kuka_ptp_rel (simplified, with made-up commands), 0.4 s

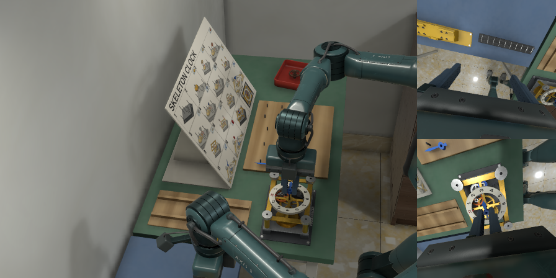R joints 82 20 -82 103 -96 97 -9, 408 -28 99, 0 -1 -100, -100 0 0, 12. L joints 97 51 -88 85 94 -98 34, 515 307 172, 0 0 -100, 0 -100 0, 110. Torso joints 339. Base. Camera 323 913 1139, 21 -70 -68, -97 -22 -7

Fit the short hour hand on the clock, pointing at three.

R: PTP_REL {A1 -0.87, A2 0.05, A3 -0.69, A4 -0.10, A5 -1.02, A6 -0.81, A7 -0.15}
R: GRIP(0.4)
